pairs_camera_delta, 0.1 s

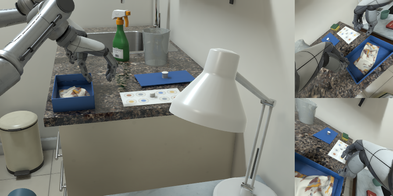R -150 -69 997, 10 84 54, 97 -20 13, 41, tips 14 22 134, 25 79 135, 6 79 135, -11 80 131. L -262 -137 1128, -13 95 28, -99 -13 -4, 0, tips 19 -51 133, 28 -54 136, 6 -47 133, -11 -51 132. Base. Camera 432, 0 -92 -40

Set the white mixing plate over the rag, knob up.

R: position x=+41 y=-8 z=+13 rotation rx=-1.4 ry=+10.3 rz=+6.5 grip=-6 thumb thumb_x=+0 thumb_y=+2 thumb_z=+0 index index_x=+0 index_y=-4 index_z=+0 middle middle_x=+0 middle_y=-4 middle_z=+0 ring ring_x=+0 ring_y=-4 ring_z=+0 | L: position x=+0 y=-34 z=+51 rotation rx=+2.2 ry=+7.6 rz=+0.0 thumb thumb_x=-1 thumb_y=+4 thumb_z=+1 index index_x=-4 index_y=+0 index_z=-1 middle middle_x=+1 middle_y=-7 middle_z=+2 ring ring_x=+0 ring_y=-4 ring_z=+0 | base forward=+0 left=+0 turn_left=+0.0
